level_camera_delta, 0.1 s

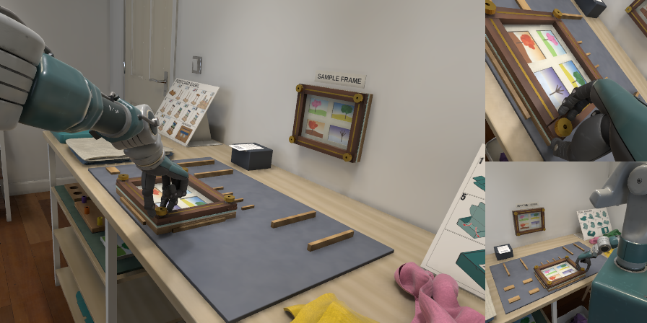R -149 323 715, 0 100 1, 42 -1 91, 33, tips 15 23 124, 24 71 125, 6 71 126, -9 40 65, -21 39 59. Base. Camera 1188, 3 27 96, 100 -10 0

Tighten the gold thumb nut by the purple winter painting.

R500500500499500500501t500500500i500500500m500500500r500500500l500500500 B500500500
